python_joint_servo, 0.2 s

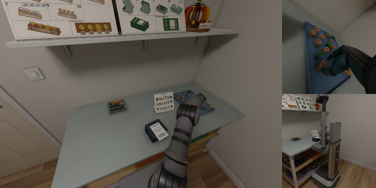R joints 45 55 -20 62 45 28 -37, 448 -514 58, 6 -6 -100, 69 -72 8, 18, tips 13 18 104, 13 61 106, 6 36 62. Torso joints 472. Base. Camera 20 127 677, 74 -28 -62, -36 -93 0
arm.servo_j([0.780, 0.968, -0.356, 1.080, 0.783, 0.484, -0.654])
arm.gripper.move(0.018)
arm.move_thumb(0.013, 0.018, 0.104)
arm.move_index(0.013, 0.061, 0.106)
arm.move_middle(0.006, 0.036, 0.062)
torso.move(0.472)
base.move(0.000, 0.000, 0.000)

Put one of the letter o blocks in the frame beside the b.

arm.servo_j([0.784, 0.990, -0.348, 1.067, 0.787, 0.473, -0.658])
arm.move_middle(0.006, 0.036, 0.061)
